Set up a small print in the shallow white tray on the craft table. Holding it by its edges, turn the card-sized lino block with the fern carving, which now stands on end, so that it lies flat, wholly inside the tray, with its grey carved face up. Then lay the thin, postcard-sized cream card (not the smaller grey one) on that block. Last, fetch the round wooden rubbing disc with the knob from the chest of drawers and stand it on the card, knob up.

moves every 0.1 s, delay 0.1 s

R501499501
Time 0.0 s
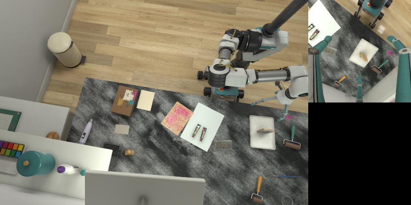C572 R662791345500600500600500494175t500404700i583548700m417548700e574732366

R502500500500499500500t500506500i495497500m505497500
R502502499500497500500t500512500i490494500m510494500
R504505496500494500500t500512500i490494500m510494500
R506509493500490500500t500511500i491495500m509495500
R508513490500486499500t500511500i490495500m510495500
R510517487501482499500t500511500i491495500m509495500
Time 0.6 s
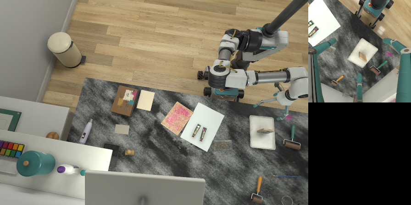C572 R663793344500600500600500500150t500419700i571541700m429541700e575734365

R511519484501480499500t500511500i491495500m509495500
R512521483501478499500t500505501i494496501m506496501
R512521482500478499500t500520500i475485500m525485500
R512522483500477499500t500502499i498499499m502499499e510520489
R512522483500477499500t500511499i487493499m513493499e510519490
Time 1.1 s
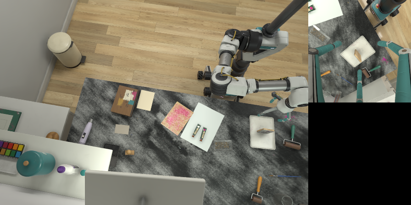C572 R668801337502600503595498530110t500438701i553530701m447530701e579743359

R512522483500477499500t500491499i511506499m489506499
R512521483500478499500
R512521482500478499500t500492500
R512522482501478499500
R512522483501477499500
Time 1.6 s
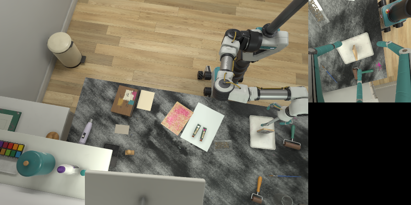C572 R673811329502600504579496561117t500434699i556532699m444532699e585751355

R512522483500477499500
R512521483500477498500
R512521483500478498500e514515494
R512522482500478499500
R512521482500478499500
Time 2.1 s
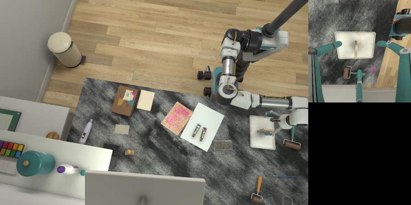C572 R678821321502600507554493584118t500434699i557532699m443533699e592760351

R512521483500478499500
R510519485500480499500
R509516487500482499500
R507512490500487499500
R506508494500491499500
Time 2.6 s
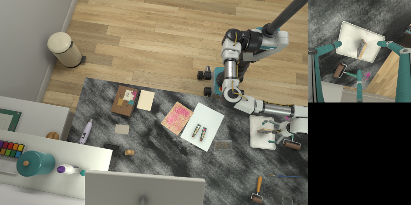C572 R682830314502600508527492596118t500434699i557532699m443533699e599766349

R504505497500495500500
hold
hold
hold
hold
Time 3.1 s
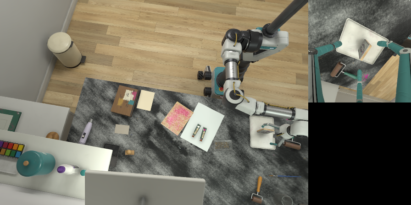C572 R683833312501600509516491598118t500434699i557532699m443533699e602768349

hold
hold
R502498502
hold
hold
R501498501
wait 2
R501501501
R501505501
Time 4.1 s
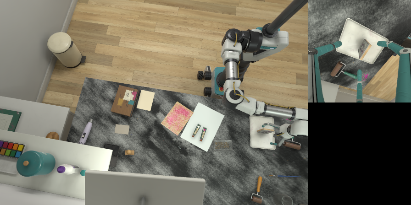C572 R684833312501600509516491598118t500434699i557532699m443533699e602767349

R500510501
R500514501
R500519501
R500522501e498511500
R500523501e496511501
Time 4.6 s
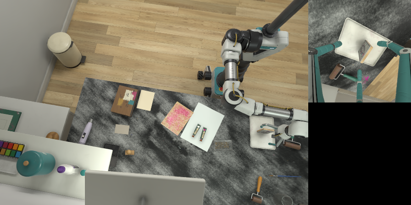C572 R683839312501600509516491598118t500434699i557532699m443533699e601770349

R500520501
R500514501499499500500
R500509501
hold
R500502501500500500500
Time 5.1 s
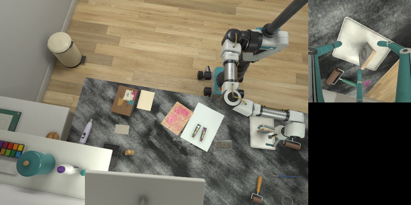C572 R683846312501600508515492598118t500434699i557532699m443533699e601774349

R501500501
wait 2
Ri490494500m510494500
Ri477487500m523487500
Ri478488500m522488500
Ri487493500m513493500
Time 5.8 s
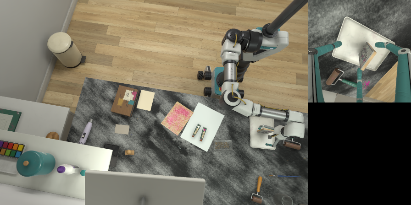C572 R683847312501600508515492598101t500434699i546526699m454526699e601774349

Ri489495500m512495500
Ri483495499m517494499
Ri478494498m523493498
Ri473495496m527494496
Ri471497495m529497495
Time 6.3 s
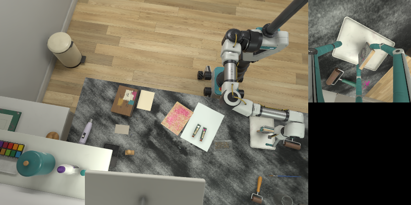C572 R683846312501600508515492598089t500434699i539519700m461519700e601774349

Ri470500495m530500495
hold
hold
R501498501
R501497500499500500500
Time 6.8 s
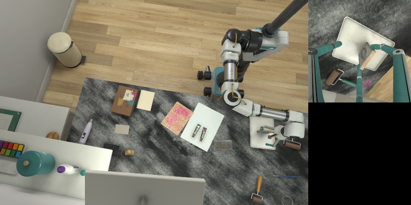C572 R683846312501600508515491598090t500434699i538521701m462521701e601774349

R500495499496500501500
R500493498492499501500
R501494497487498502500
R501495495483497503500
R502497495481497503500
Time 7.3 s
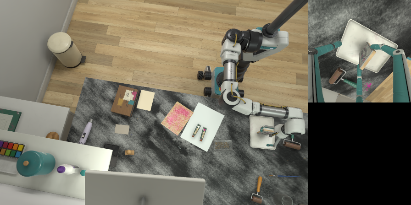C572 R683845310500600498514502599090t500434699i538522701m462521701e599773349

R501498496480497503500
R501501500483497502500
R502505505486497502500e494499501
R503510511
R503515517496499501500
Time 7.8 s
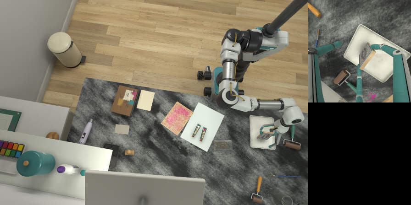C572 R683845308497596472509528595090t500434699i539522701m462521701e596771350

R503521520500500500500
R503526520
R503527518502500500500
R503523517502500500500
R502521513
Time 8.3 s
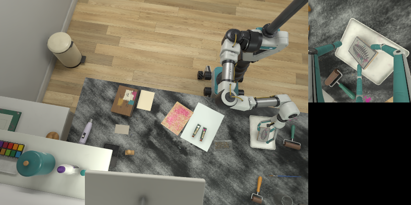C572 R684854316497596471509529595090t500434699i539522700m462521701e595775350

R502519509502500500500
R501515506
R501511504
R501508503501500499500
R501504502
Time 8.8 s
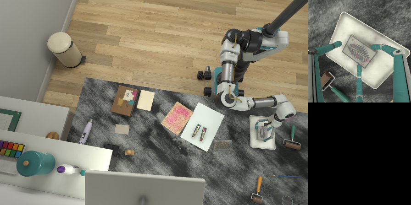C572 R684861319497596473509527596090t500434699i539522700m462521701e596780350

R501502501
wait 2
R501500501i497498500m503499500
Ri500500501m500500501
Rt500499500i500501500m499501500
Rt500498500i500502500
Rt500497500i501502500m499502500
Rt500496500i502502500m498502500
Rt500492500i511508499m489508499
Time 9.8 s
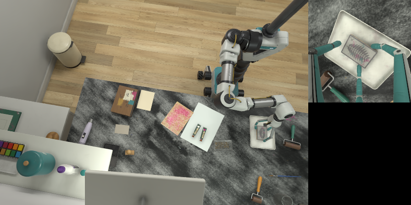C572 R684862319498597474509526596095t500432700i541522701m460522701e595781350

Rt500490500i522515498m479514498
Rt500494500i524516498m476516497
Rt500499500i519513498m481512497
Rt500503500i512510498m489507498
R500500501t500504500m503498501
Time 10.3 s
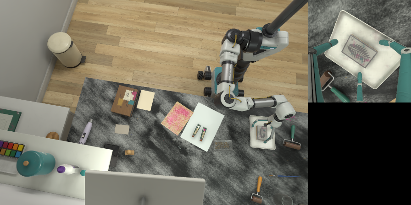C572 R684862319498597474509526596138t500422700i563535699m434538698e595781350

R500496501500500500500t500504500i504505499m509495502
R501490501t500504500i500502500m510494502
R501481501t500504500i495497501m507496501
R501474501t500504500i492494502m502499500
R501473501i492494502
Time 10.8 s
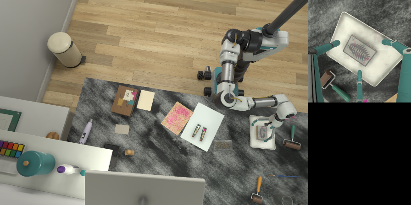C572 R684858319498597474509526596130t500430700i566539698m442534700e595779350

R501478501i495496501m499500500
R501485500
hold
hold
R501498501
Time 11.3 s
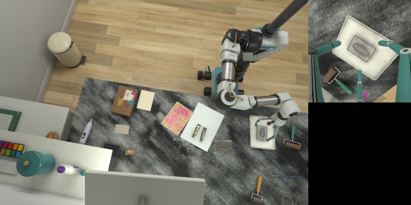C572 R684851319498597474509526596124t500431700i560534700m441534700e595775350

hold
hold
R496499500t500506500i496497500m505497500
R490498498499500500500t500511500i491495500m510495500
R479497496498500500500t500512500i490494500m510494500e479496505
R469497495497499501500t500512500i490494500m510494500
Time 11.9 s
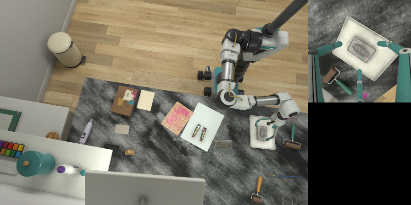C572 R683851319498597474509526596117t500435700i557533700m444532700e593775350

R457496493496499501500t500512500i490494500m510494500
R448496491495499501500t500512500i490494500m510494500
R441494489494499500500t500512500i490494500m510494500
R438494489494499500500t500512500i490494500m510494500
R437494489494499501500t500512500i489494500m510494500
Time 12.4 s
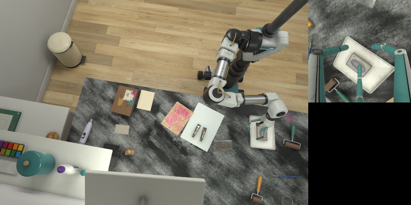C572 R663849314498595468508532594074t500458700i539522700m462522700e575773356

R437495489494500501500t500511500i489494500m511494500e448497532
R437495488494500501500t500505500i495498500m505498500
R438494488494499501500t500503500i495497500m504498500
R437494488494499501500t500507498i491495498m508495498
R437494488494499501500t500501500i498499500m502499500
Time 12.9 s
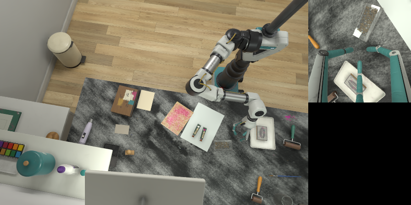C572 R635847308498591459506541591045t500472700i526515700m475515700e552772370

R437494489494499501500i501500500
R437494489494500501500
R437494488494500501500
R437495488494499501500e470500545
R437494488494499501500
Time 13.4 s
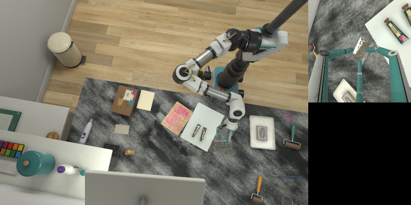C572 R607845301498587451505549587041t500473700i523513699m477514700e534774388

R437494489494499501500
R437494488494499501500
R437494488494499501500
R437494488494500501500
R437494489494500500500
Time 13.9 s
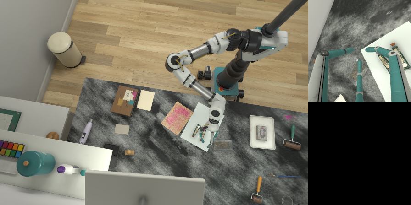C572 R582843295498583445503555583041t500473700i523513699m477514700e523774407

R437494488494499500500
R437494488493499501500
R437493488493499501500
R437494489493500501500e495497519
R438494489494500501500e497497513
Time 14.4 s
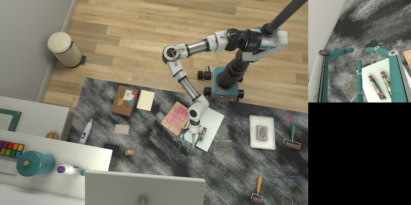C572 R551840288499577437502563577041t500473700i523513699m477514700e519775419

R440494489494500501500
R448494490495499501500
R457495492496499501500
R469496495497500500500
R480497497497500500500
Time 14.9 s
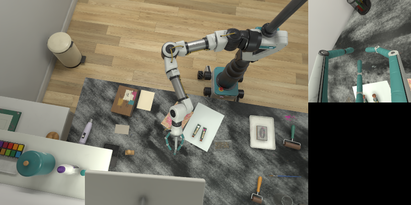C572 R526838282499572431501569572041t500473700i523513699m477514700e518775424

R490497499
hold
hold
hold
hold
hold
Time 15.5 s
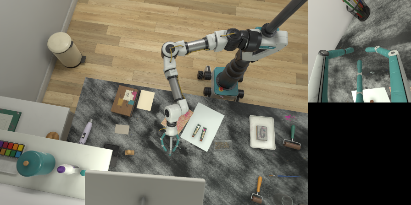C572 R520837281499570429501571570041t500473700i523513699m477514700e518775424

B497500499
B488499494
B475497488
B462496483
B452495478
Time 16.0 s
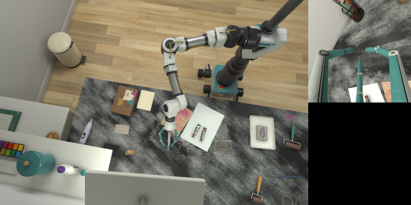C572 R516838291497571429502571570041t500473700i523513699m477514700e517775432

B444495474
B440495472
B438495471
B440495472
B444496474
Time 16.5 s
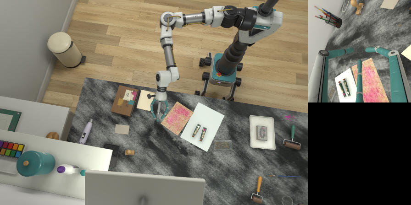C572 R499837340490570430510571570041t500473700i523513699m477514700e515775477

B452496477
B462497481
B474497487
B487498494
hold
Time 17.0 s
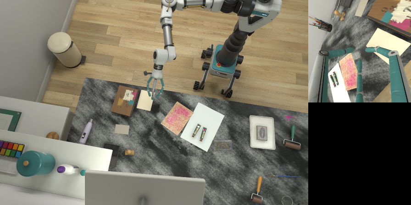C572 R491837373485570430515571569041t500473700i523513699m477514700e517775513

hold
hold
hold
hold
hold
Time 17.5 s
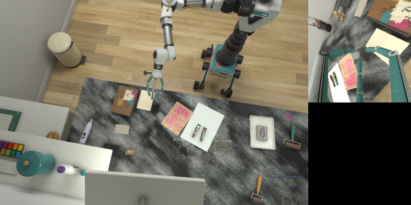C572 R491837373485570430515571569041t500473700i523513699m477514700e517775514

R499502501
R497506502
R493514503
R489521504
R484529506
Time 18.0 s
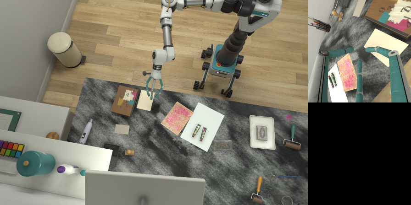C572 R489841373485570430515571569041t500473700i523513699m477514700e517775514

R480534507
R480535507
R482533506
R487529505
R491523503
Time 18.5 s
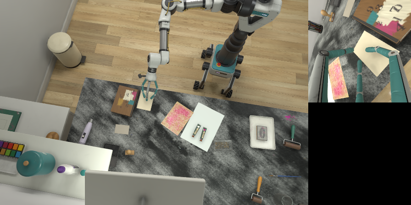C572 R481856376485570430515571569041t500473700i523513699m477514700e518778512

R496517502
R499511502
R501506501
R502503501
hold
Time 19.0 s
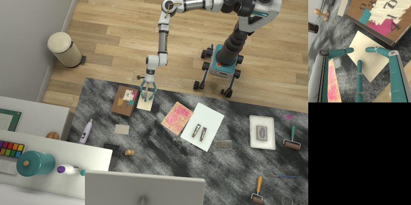C572 R478862376485570430515571569041t500473700i523513699m477514700e518780510

hold
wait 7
R503499501
R503500501
R502501501m499501500
R502501502
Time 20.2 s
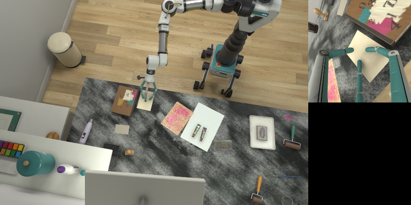C572 R479863376485570430515571569040t500473700i524513699m477513699e518781510

R502501504
R503501508i500502501
R504500513m499503501
R505500518m499504501
R506500522i501504501
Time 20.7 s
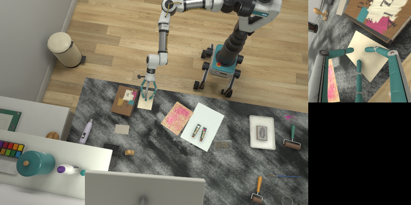C572 R479864378485570430514571569039t500473700i523511699m477511699e518781512

R506500524m499505501
R506500525i501505501
R506501524
R505501523m498505501
R504501519i501505500
